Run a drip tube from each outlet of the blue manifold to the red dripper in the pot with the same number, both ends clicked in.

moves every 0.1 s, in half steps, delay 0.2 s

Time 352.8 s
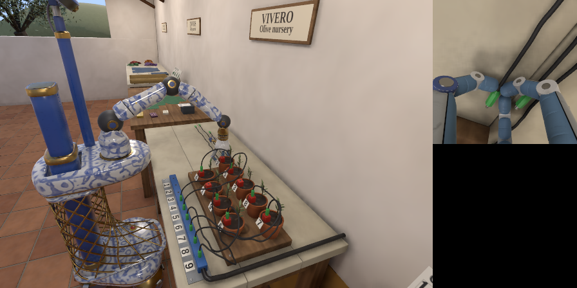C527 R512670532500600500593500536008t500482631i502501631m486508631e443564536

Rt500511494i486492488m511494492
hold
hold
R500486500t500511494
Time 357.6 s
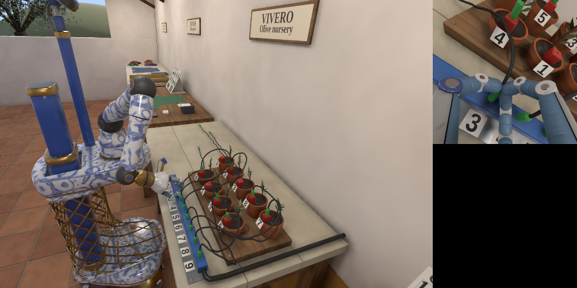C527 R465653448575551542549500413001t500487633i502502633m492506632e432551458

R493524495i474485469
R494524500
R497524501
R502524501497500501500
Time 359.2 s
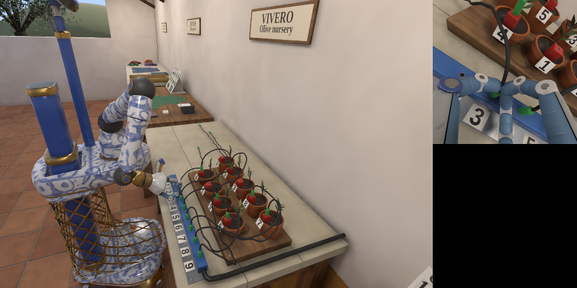C527 R463653447575552542549500413000t500486633i502501632m493505631e431550458

Rt500518486i478487478m517489482
Rt500519486i477487477
Rt500519485i477487476m518488481
Rt500520484i476487475m519488480
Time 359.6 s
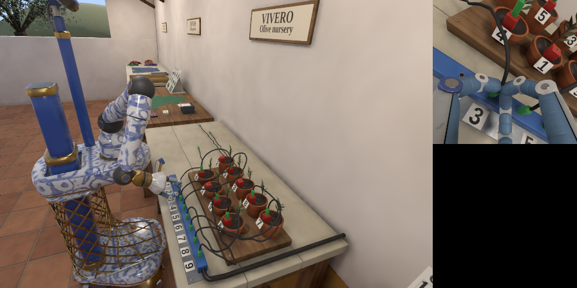C527 R463653447575551542549500413001t500486634i502501632m493505631e431550458

Ri476486474m520488479
Rt500521483i475486473m520487478
Ri475486472m521487477
Rt500522482i475486471
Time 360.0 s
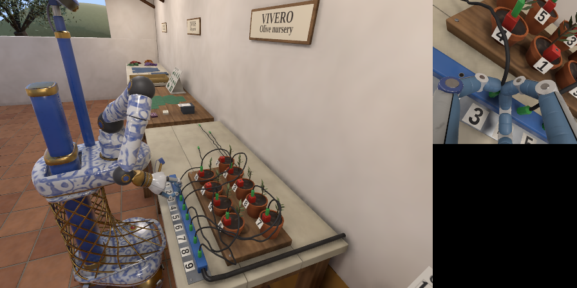C527 R463653447575551542549500413000t500486634i502501632m493505632e431550458

Ri474485471m522487476
R498502499t500522481i474485470m522486475
R498510499t500523481i473485469m522486474
R499512497t500522482i475486471m521487476
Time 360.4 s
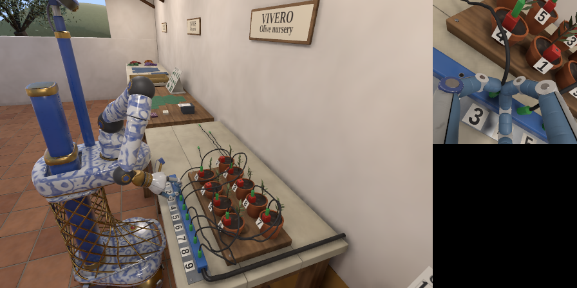C527 R463653447575551542549500413000t500486634i502501632m493505632e431550457

R499506497t500512490i487493485m511492487
R499500497t500498498i507504497m496501498
R496498499t500491499i517510500m487506501
R493492495t500490500i520510501
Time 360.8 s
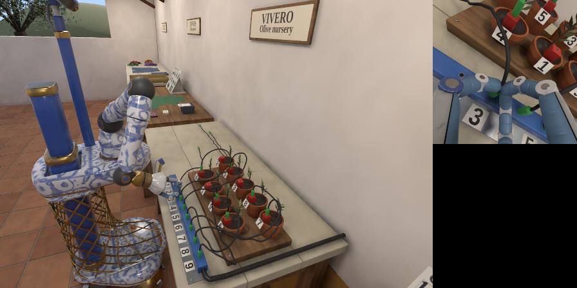C527 R463653447575551542549500413002t500486633i502502632m493505631e431550457

R482486491t500492500
R476476489t500497500i506503501
R475464488t500501500
R480448497499498502500t500501500i499500500e478464524
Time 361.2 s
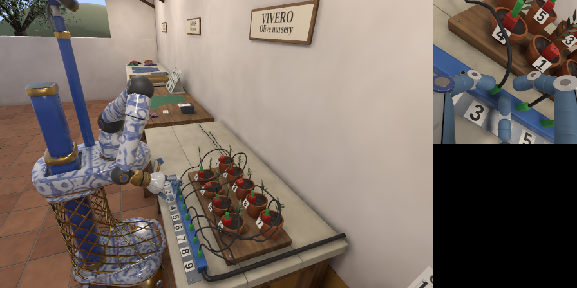C527 R461651445575551542549500413031t500476633i521512632m481511632e429548457

R493426512500490504500
R505420536500478511500
R512440563497462518500
R518464582494444526500
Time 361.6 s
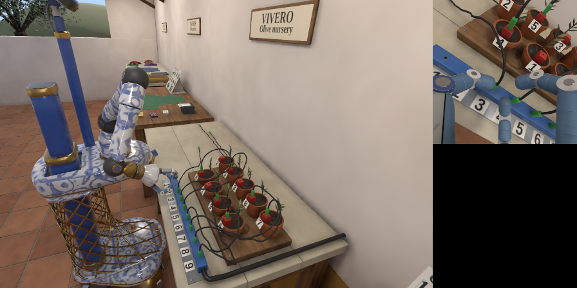C527 R458636448569555547556501417031t500477632i520512632m480511633e422536467

R522486592488426530500
R524502595482414530500
R522506594477412527500
R519506595471414521500e526506583
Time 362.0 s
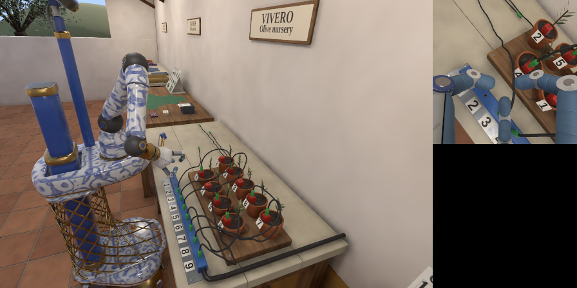C527 R460631466532569565585510448031t500477632i520512632m480511633e424532482

R518504597468414511500
R520504598468414505500
R518504597469416497500
R514506598470418489500
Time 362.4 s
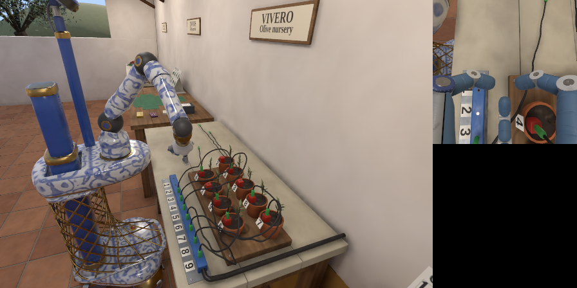C527 R463633487480584550598517509031t500477632i520512632m480511633e427532501

R512506597473418481500
R512506597479418477500
R512506597487420473500
R510506596494420470500
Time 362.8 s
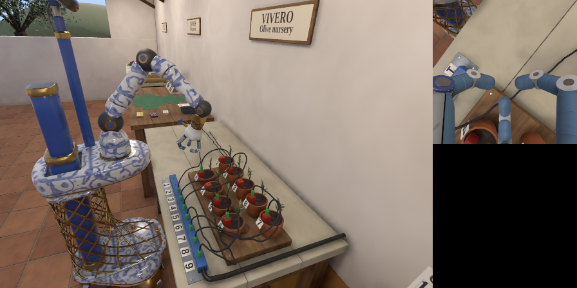C527 R467635507469594512576517563031t500477632i520512632m480511633e420529516

R509506593501420470500
R510506592508420473500e465488519
R511508594512418479500
R512508597511416487500
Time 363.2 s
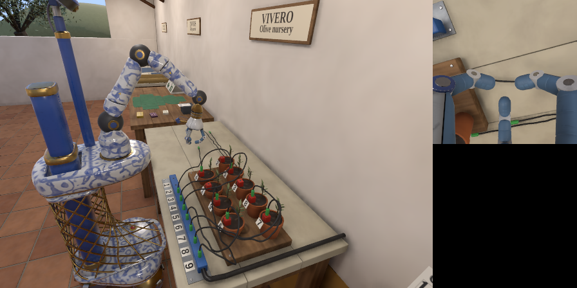C527 R470636528490599495527507596031t500477632i520512632m480511633e411526523

R515508600508416495500
R515512605504420500500
R515520611502430501500
R515532606502446501500
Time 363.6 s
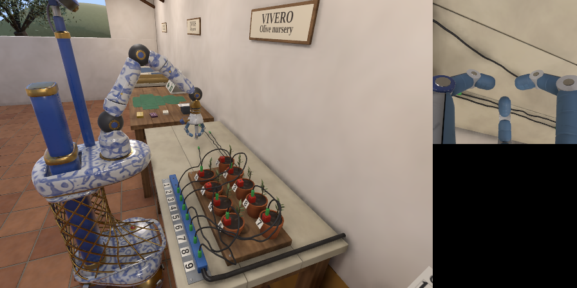C527 R473638551500600499463501593031t500477632i520512632m480511633e413529528

R513550584503470499500
R509556555503488499500
R505546526
R502532507
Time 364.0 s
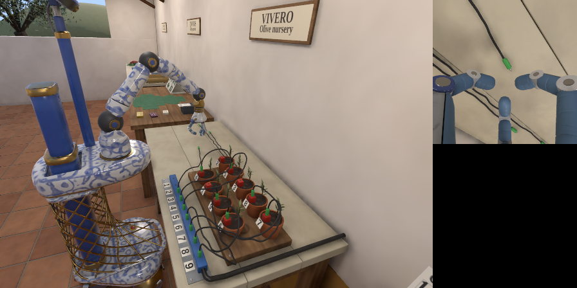C527 R476647572500600499434501575031t500477632i520512632m480511633e421539537

hold
hold
R499500497500500500500
hold
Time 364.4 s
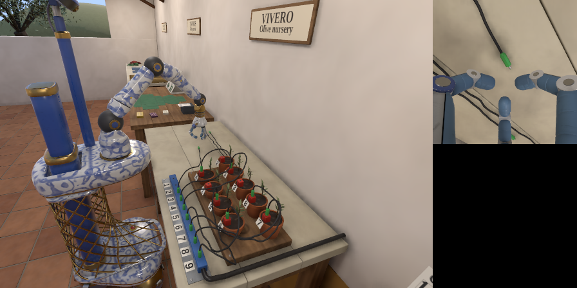C527 R477652574500600500433500575031t500477632i520512632m480511633e422541539

R501504496
R502512490
R502526484
R502540477500502500500
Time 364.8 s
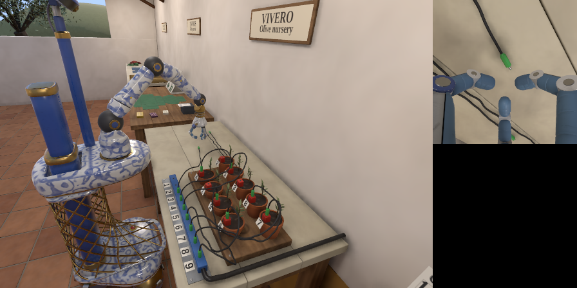C527 R477653573500600500433500574031t500477632i520512632m480511633e423541539

R502546473e513516505
R502542479500502500500
R500536489
R500532494
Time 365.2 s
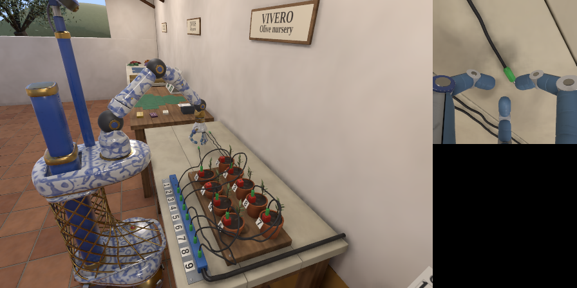C527 R477662568500600500434500575031t500477632i520512632m480511633e426545539

R500530496
R500526500
R498518499
hold
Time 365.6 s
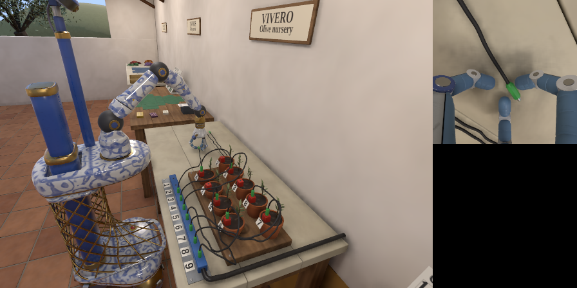C527 R477669567500600500434500575031t500477632i520512632m480511633e429548541

R499508497t500504501i497498501m503499501
hold
Ri497498501
R500508500t500503501i497498501m503498501
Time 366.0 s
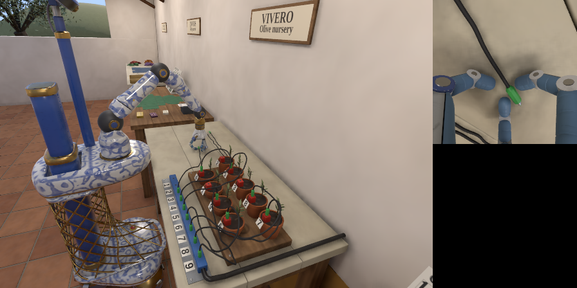C527 R477670567500600500434500575027t500479632i519511632m481511631e429548541

Rt500503501i497498501m503498501
Ri497498501m503498501
Rt500503501i497498501m503498501
Rt500503501i501501501m499501501
